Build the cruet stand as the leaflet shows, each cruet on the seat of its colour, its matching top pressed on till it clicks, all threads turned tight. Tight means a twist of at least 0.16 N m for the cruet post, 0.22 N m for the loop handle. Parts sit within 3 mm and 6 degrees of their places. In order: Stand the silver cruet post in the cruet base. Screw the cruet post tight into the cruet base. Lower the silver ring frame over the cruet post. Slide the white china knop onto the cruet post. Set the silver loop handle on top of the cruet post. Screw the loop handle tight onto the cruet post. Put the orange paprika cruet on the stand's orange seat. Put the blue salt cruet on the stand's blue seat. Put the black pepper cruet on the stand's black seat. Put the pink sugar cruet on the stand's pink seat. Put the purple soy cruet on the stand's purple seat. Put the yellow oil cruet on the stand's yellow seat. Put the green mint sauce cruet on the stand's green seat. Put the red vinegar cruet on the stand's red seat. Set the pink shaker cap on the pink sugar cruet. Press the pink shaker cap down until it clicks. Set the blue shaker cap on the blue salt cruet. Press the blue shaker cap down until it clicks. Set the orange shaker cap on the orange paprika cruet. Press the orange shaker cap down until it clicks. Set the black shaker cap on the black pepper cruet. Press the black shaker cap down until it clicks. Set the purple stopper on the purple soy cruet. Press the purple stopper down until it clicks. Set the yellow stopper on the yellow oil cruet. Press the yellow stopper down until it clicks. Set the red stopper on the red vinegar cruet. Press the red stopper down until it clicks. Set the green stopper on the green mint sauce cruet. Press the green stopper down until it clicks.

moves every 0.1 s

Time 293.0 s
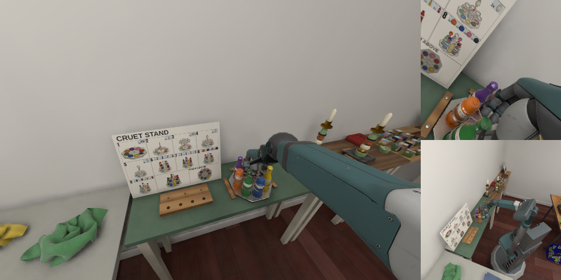C534 R541611349500600500494500600022t515529624i525567625m507566625e551542234

Rt500496500i499502500
hold
R500499500
R500495500
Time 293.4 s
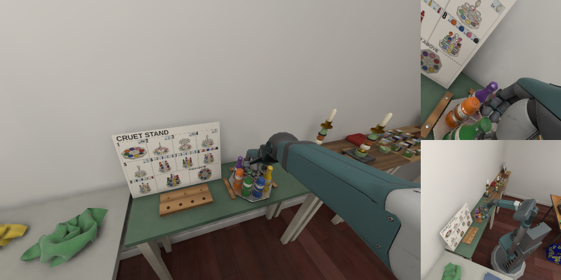C534 R541610349500600500494500600027t515526624i524568625m507568625e551542234

R500490500
R499488500
R498489500500500500500
hold
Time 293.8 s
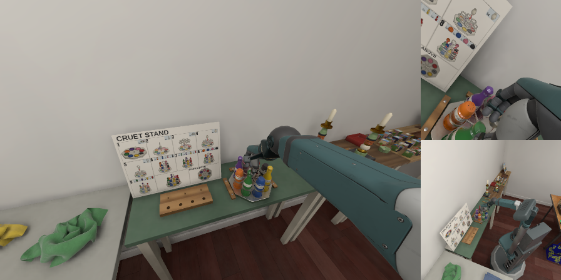C534 R540606349500600500493500600027t515526624i524568625m507568625e551542233

R500498500
hold
R500500500
Rt500506500i500497500m500495500
hold
Rt500506500i500496500
